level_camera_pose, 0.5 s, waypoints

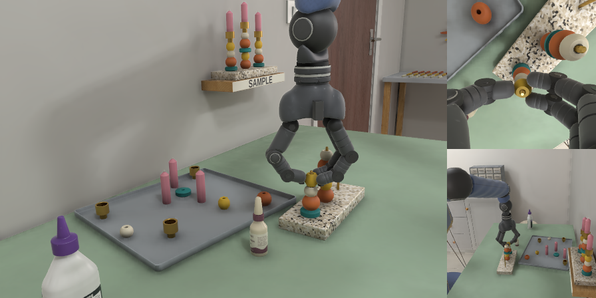R 148 254 665, 1 100 0, 100 -1 3, 14, tips 0 -20 159, 15 16 160, -15 16 160. Base. Camera 343, -1 27 96, 100 4 0
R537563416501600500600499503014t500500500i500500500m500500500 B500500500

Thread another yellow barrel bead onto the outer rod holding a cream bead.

R537563416501600500600499503020t500496500i500504500m500504500
